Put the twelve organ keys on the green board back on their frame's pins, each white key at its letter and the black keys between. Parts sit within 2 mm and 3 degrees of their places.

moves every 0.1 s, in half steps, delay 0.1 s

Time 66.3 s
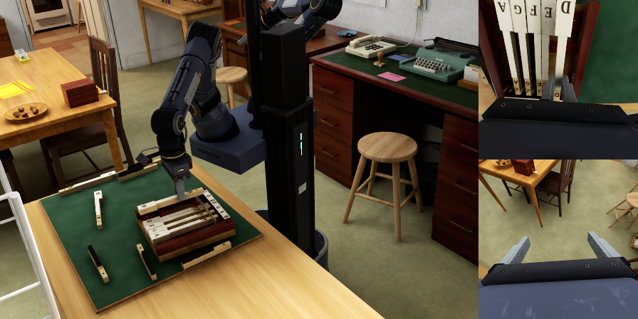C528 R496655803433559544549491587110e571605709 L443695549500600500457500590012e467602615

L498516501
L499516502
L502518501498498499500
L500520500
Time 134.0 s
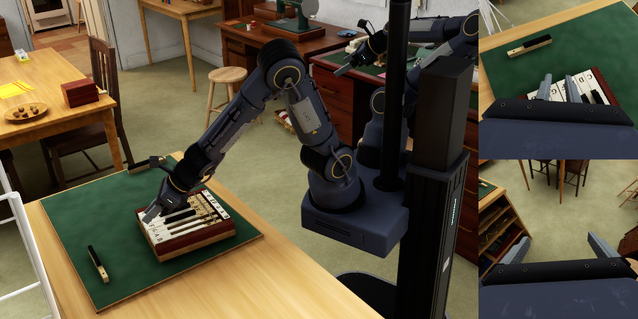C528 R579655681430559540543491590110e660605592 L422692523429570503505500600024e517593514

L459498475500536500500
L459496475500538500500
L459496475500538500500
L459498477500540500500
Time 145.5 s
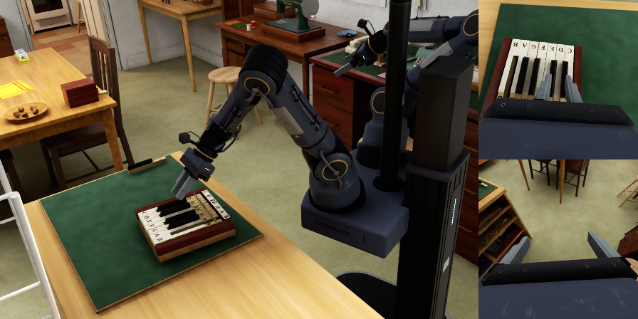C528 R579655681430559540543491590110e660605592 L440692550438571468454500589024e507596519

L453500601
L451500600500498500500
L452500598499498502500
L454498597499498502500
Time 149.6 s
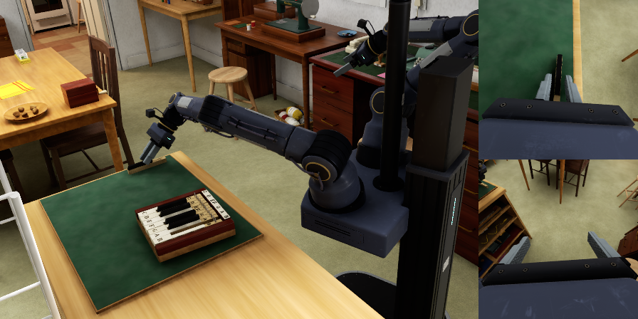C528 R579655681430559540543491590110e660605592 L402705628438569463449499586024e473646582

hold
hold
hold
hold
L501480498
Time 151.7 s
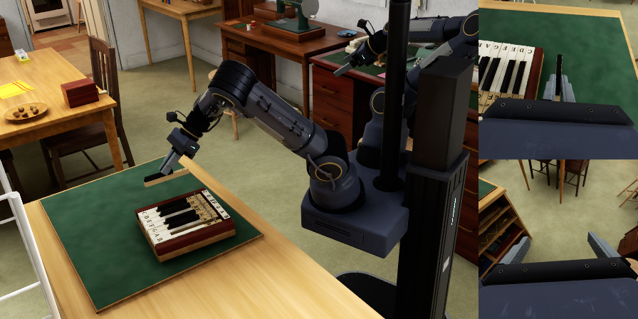C528 R579655681430559540543491590110e660605592 L430686570436569467453499588008e489606529

L551498400499502498500
L550498402
L551498400500502500500
L549500400500502500500
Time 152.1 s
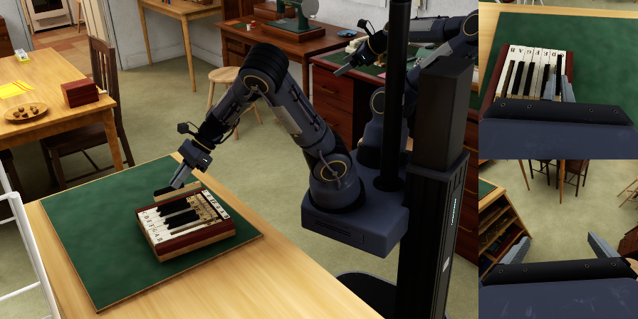C528 R579655681430559540543491590110e660605592 L440686549436569467454500589008e508595520

L548500402
L543504411500502500500
L537510425
L529514446
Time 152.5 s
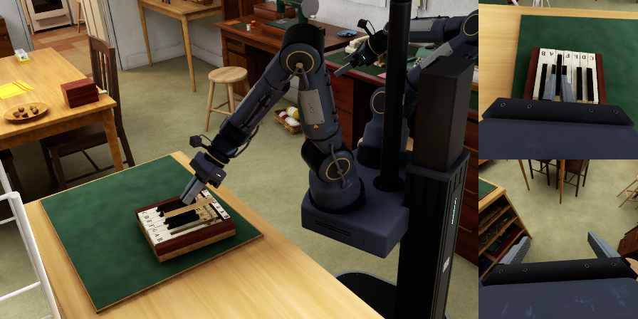C528 R579655681430559540543491590110e660605592 L450687530435569469456499590008e529587522

L516512467
L507508483498500499500
L501502496
hold
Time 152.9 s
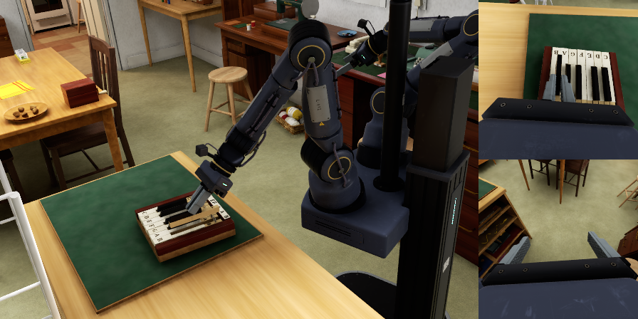C528 R579655681430559540543491590110e660605592 L453689523435569468456500590008e534586524

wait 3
L499498502
hold
hold
L500500500
hold
hold
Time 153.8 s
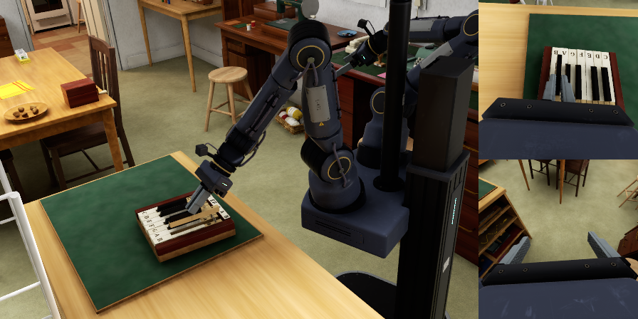C528 R579655681430559540543491590110e660605592 L453689524435569468456500590008e533586523

L500502500
L500506500
L500510500
L500514500
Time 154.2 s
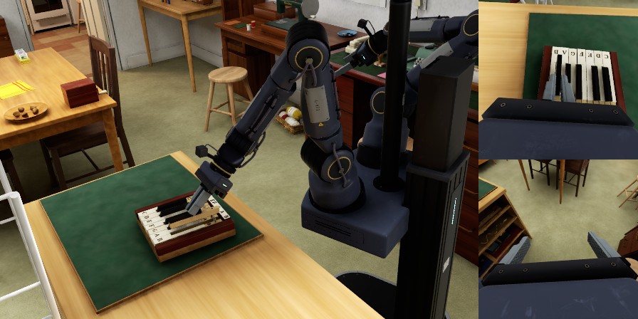C528 R579655681430559540543491590110e660605592 L453690524435569468456500590008e532586523

L500518500
L500520500
L502520501
L502522501
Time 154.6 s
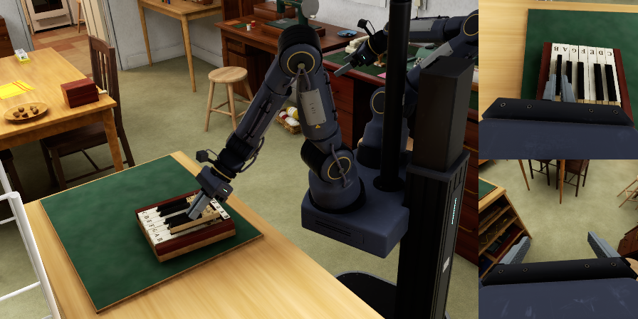C528 R579655681430559540543491590110e660605592 L453694524435569468456500590008e528587521

L500520500
L500518500
L500512500
L500508500
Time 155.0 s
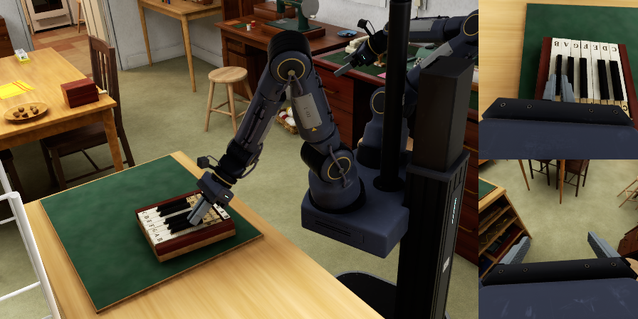C528 R579655681430559540543491590110e660605592 L453698524435569468456500590008e522589519

L500504500
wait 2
L502500501500500500510
L502500501500500500507
hold
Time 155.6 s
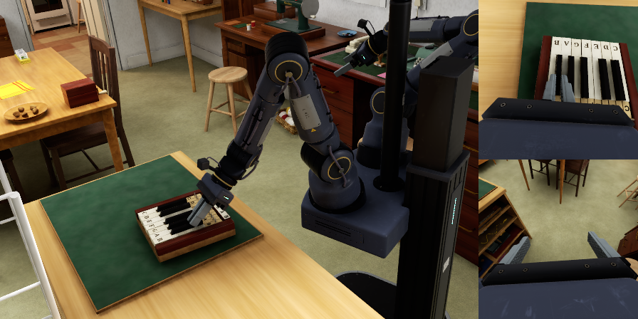C528 R579655681430559540543491590110e660605592 L453699523435569468456500590008e521590519

L500500500
L500492500
L498478499
L498458499
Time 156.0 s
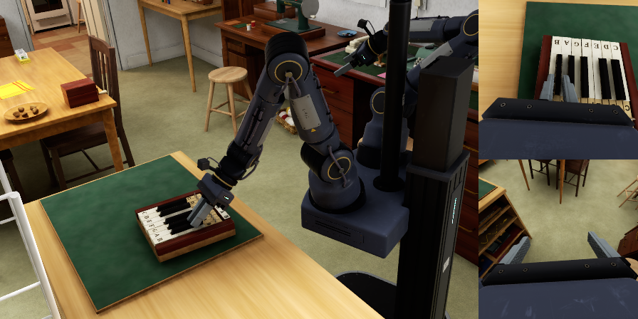C528 R579655681430559540543491590110e660605592 L453699523435569468456500590015e521590519

L500440500
L502424501500500500540
L502412501500500500540e601478547
L499412502500500500540
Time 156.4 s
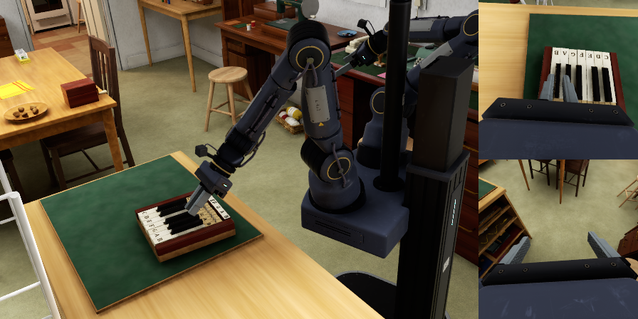C528 R579655681430559540543491590110e660605592 L453687523435569468456500590015e536585524

L499416502500500500540
L499434502501500498533
L500454500
L500474500
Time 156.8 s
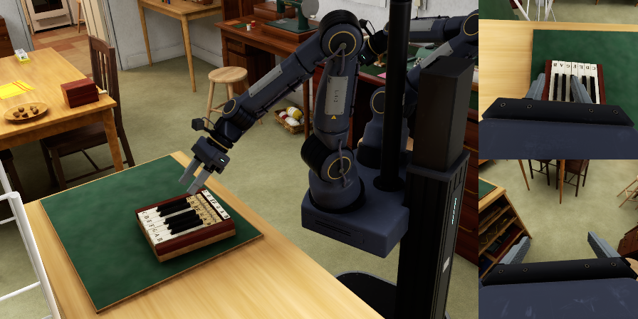C528 R579655681430559540543491590110e660605592 L453670524435569468456500590055e553583531

L500488500
hold
hold
hold
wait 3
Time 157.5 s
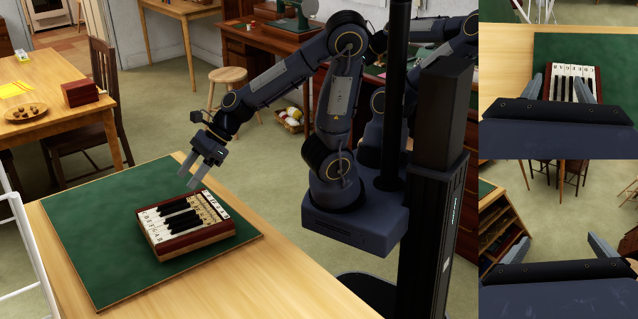C528 R579655681430559540543491590110e660605592 L453666524435569468456500590060e555584531

L501500498
hold
hold
hold
hold
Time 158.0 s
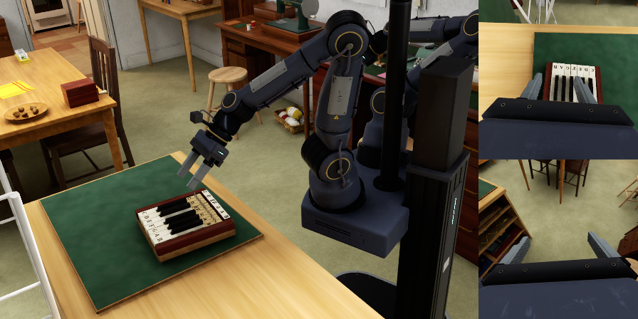C528 R579655681430559540543491590110e660605592 L453667523435569468456500590060e555584531

hold
hold
hold
hold
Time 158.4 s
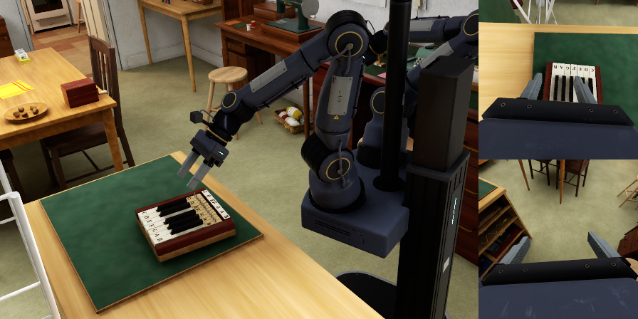C528 R579655681430559540543491590110e660605592 L453666523435569468456500590060e555584531

hold
hold
hold
hold
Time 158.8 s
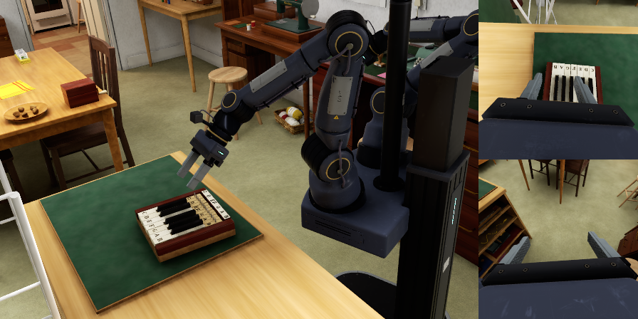C528 R579655681430559540543491590110e660605592 L453666523435569468456500590060e555584531

done
